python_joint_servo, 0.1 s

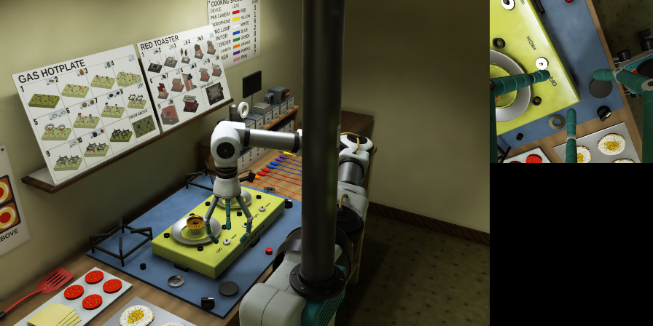R joints 100 81 -87 115 -86 99 90, 400 -360 144, 0 -1 -100, -57 82 -1, 71, tips 0 -42 199, 36 21 200, -36 21 199. Torso joints 342. Base. Camera -215 536 914, 47 -76 -44, -85 -52 -1
arm.servo_j([1.744, 1.407, -1.526, 2.001, -1.497, 1.724, 1.566])
arm.gripper.move(0.071)
arm.move_thumb(0.000, -0.042, 0.199)
arm.move_index(0.036, 0.021, 0.200)
arm.move_middle(-0.036, 0.021, 0.199)
torso.move(0.342)
base.move(0.000, 0.000, 0.000)

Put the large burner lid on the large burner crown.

arm.servo_j([1.752, 1.371, -1.590, 2.155, -1.487, 1.656, 1.755])
torso.move(0.343)
